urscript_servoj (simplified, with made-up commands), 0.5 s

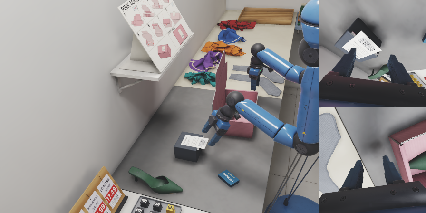R joints 19 8 98 0 -106 -21, 458 -343 94, 0 0 -100, -5 100 0, 45. L joints -10 -10 118 -19 -85 59, 460 220 128, 43 25 -87, -74 65 -18, 72. Torso joints 778. Base. Camera -77 1234 1076, 51 -65 -56, -82 -57 -9
right: servoj([0.3251, 0.1309, 1.7133, 0.0025, -1.8481, -0.3704])
right: rq_move(133)
left: servoj([-0.1778, -0.1691, 2.0565, -0.3302, -1.4803, 1.0321])
left: rq_move(59)
set_torso([0.778])
set_base([0.000, 0.000, 0.0000])

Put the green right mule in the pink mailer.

left: servoj([0.2088, -0.0347, 1.8836, -0.1140, -1.3427, 0.4459])
set_base([0.000, 0.000, -0.0002])
